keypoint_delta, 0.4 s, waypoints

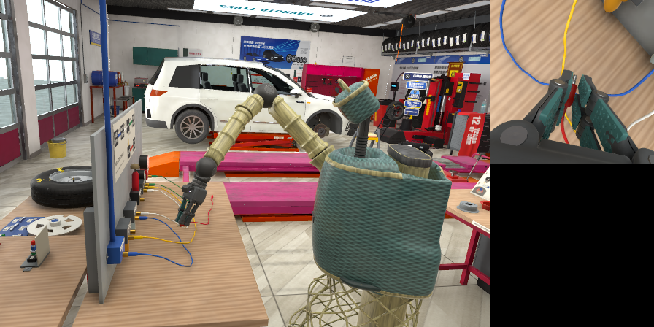R -217 602 1311, -34 89 -30, -66 0 75, 12. Base. Camera 725, 2 26 97, 100 -6 0

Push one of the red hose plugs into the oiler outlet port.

R442491413460498547491498537 B500500500
